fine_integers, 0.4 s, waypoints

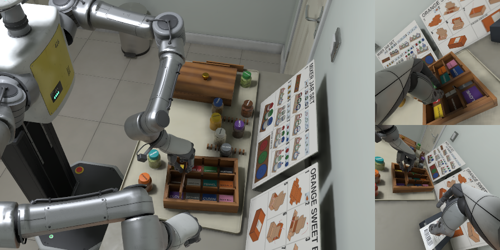R 615 -449 198, 0 0 -100, 65 76 0, 31, tips 13 18 134, 17 83 135, 7 47 80, -11 43 71. L 575 -159 88, 11 -1 -99, -98 -14 -11, 0, tips 17 -40 134, 19 -60 136, 7 -49 68, -11 -46 60. Base. Camera 694 -827 1099, -11 64 -76, 99 16 0
61456,-44920,19782,-10882,-29433,32,3127,1318,1798,13448,1660,8345,13543,683,4744,8013,-1059,4349,7102,57458,-15901,8800,-23230,20130,-1326,0,1683,-3995,13380,1856,-6016,13579,678,-4852,6797,-1074,-4629,6001,0,0,0

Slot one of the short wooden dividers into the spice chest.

61425,-44917,19812,-10882,-29435,34,3150,1300,1824,13446,1657,8326,13541,683,4745,8023,-1063,4371,7071,57419,-15883,10392,-23226,20127,-1334,384,1586,-3609,13369,1757,-6484,13517,670,-4766,6813,-1071,-4614,6032,11,3,-3
